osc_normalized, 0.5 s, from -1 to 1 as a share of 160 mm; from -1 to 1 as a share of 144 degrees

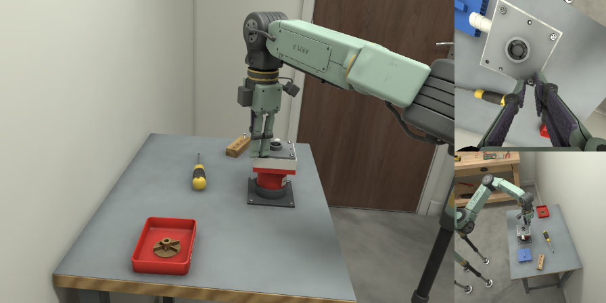R 675 -93 139, 0 1 -100, -26 97 1, 15. Base. Camera 820 630 473, -10 -90 -43, -100 9 4

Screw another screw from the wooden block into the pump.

[-0.032, 0.029, 0.001, 0.001, -0.004, 0.446, 0.75, 0.000, 0.000, 0.000]
